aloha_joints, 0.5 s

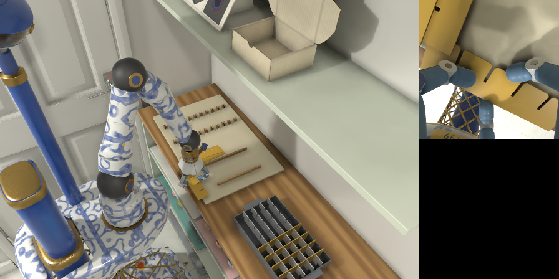R joints -32 22 -36 143 50 24 51, 348 20 14, 4 10 -99, -16 -98 -11, 40, tips 0 -24 131, 27 13 133, -27 12 133. Torso joints 539. Base. Camera -97 -723 1126, 41 56 -72, 80 -60 -1
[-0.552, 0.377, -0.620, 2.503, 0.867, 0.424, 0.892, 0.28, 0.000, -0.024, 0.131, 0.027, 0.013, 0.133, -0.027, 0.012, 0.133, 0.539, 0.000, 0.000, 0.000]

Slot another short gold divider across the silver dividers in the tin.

[-0.453, 0.382, -0.637, 2.490, 0.850, 0.449, 0.797, 0.18, 0.000, -0.024, 0.131, 0.019, 0.010, 0.130, -0.020, 0.011, 0.131, 0.539, 0.000, 0.000, 0.000]
